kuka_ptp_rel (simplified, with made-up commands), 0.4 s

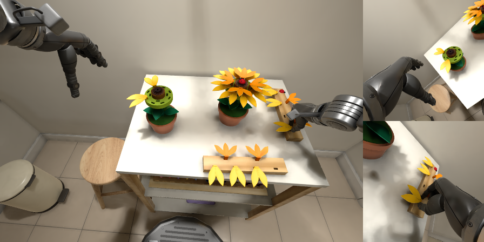R joints 102 68 -121 107 48 -46 58, 495 -373 844, -1 -12 -99, 100 0 -1, 3, tips 15 34 124, 16 58 126, 7 44 72, -10 40 64, -21 40 58. L joints 96 69 -64 125 81 -87 46, 415 259 1095, 0 -1 -100, -99 17 0, 96, tips 15 12 123, 21 -106 124, 4 -106 125, -13 -107 122, -28 -104 102. Torso joints 275. Base. Head 5 49. Camera 95 6 1357, 61 5 -79, 8 -100 -1

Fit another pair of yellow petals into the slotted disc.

R: PTP_REL {A1 5.43, A2 2.47, A3 0.99, A4 1.53, A5 8.28, A6 -1.16, A7 -11.03}
R: GRIP(0.0)
L: PTP_REL {A1 -0.04, A2 0.00, A3 -0.03, A4 0.05, A5 -0.05, A6 0.03, A7 0.05}
